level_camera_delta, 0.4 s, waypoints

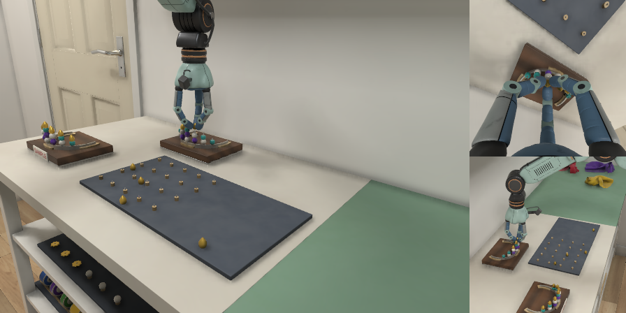R -93 214 807, 1 100 1, -79 0 61, 7, tips 0 -12 146, 10 6 146, -10 5 146. Base. Camera 303, 1 35 94, 100 -4 0

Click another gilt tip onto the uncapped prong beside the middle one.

R500506500500500500493t500505498i494496497m506496497 B500500500
